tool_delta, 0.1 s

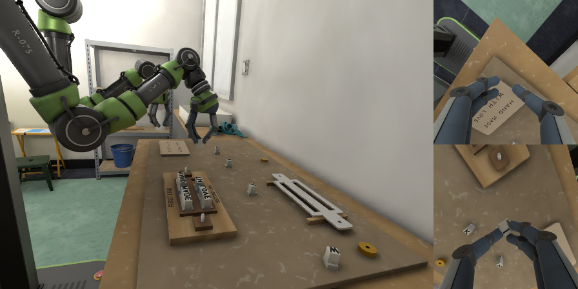R -41 173 692, -5 100 1, -98 -5 21, 6, tips 0 -13 145, 12 13 147, -12 8 146. L -241 184 967, 1 100 -1, 65 0 76, 21, tips 0 20 146, 12 -19 147, -12 -18 147. Base. Camera 1080, 2 27 96, 100 -7 0

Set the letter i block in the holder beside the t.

R581480500500501502494t500504499i500494498m500500500 L500500500500500500499t500500500i500500500m500499500 B500500500
